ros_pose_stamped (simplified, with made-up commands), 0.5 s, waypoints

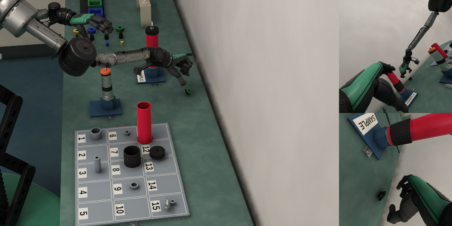R 558 -563 54, 27 -58 -77, 90 43 -1, 30, tips 17 16 110, 15 79 112, 6 44 74, -9 40 66, -21 39 60. L 477 -207 159, 10 -71 -70, -9 70 -71, 96, tips 15 12 123, 21 -106 124, 4 -106 125, -12 -107 122, -28 -104 102. Base. Camera -990 -1535 1184, 68 46 -58, 56 -83 0
right_pose: {position: {x: 0.5577, y: -0.5630, z: 0.0543}, orientation: {x: 0.499, y: 0.796, z: -0.186, w: 0.287}}
right_gripper: {position: 0.0302}
right_thumb: {thumb_x: 0.0165, thumb_y: 0.0161, thumb_z: 0.1098}
right_index: {index_x: 0.0155, index_y: 0.0790, index_z: 0.1125}
right_middle: {middle_x: 0.0060, middle_y: 0.0438, middle_z: 0.0738}
right_ring: {ring_x: -0.0095, ring_y: 0.0399, ring_z: 0.0661}
right_little: {little_x: -0.0210, little_y: 0.0392, little_z: 0.0598}
left_pose: {position: {x: 0.4767, y: -0.2070, z: 0.1594}, orientation: {x: -0.061, y: 0.920, z: -0.385, w: 0.027}}
left_gripper: {position: 0.0960}
left_thumb: {thumb_x: 0.0151, thumb_y: 0.0120, thumb_z: 0.1231}
left_index: {index_x: 0.0211, index_y: -0.1057, index_z: 0.1242}
left_middle: {middle_x: 0.0040, middle_y: -0.1062, middle_z: 0.1253}
left_ring: {ring_x: -0.0125, ring_y: -0.1069, ring_z: 0.1215}
left_little: {little_x: -0.0281, little_y: -0.1044, little_z: 0.1022}
base: {forward: 0.0000, left: 0.0000, turn_left: 0.000}

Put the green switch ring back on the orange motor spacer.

right_gripper: {position: 0.0708}
right_thumb: {thumb_x: 0.0152, thumb_y: -0.0116, thumb_z: 0.1230}
right_index: {index_x: 0.0156, index_y: 0.1058, index_z: 0.1234}
right_middle: {middle_x: 0.0060, middle_y: 0.0438, middle_z: 0.0739}
right_little: {little_x: -0.0208, little_y: 0.0392, little_z: 0.0598}
left_pose: {position: {x: 0.4766, y: -0.2069, z: 0.1594}, orientation: {x: -0.061, y: 0.920, z: -0.385, w: 0.027}}
base: {forward: 0.0001, left: 0.0001, turn_left: 0.000}
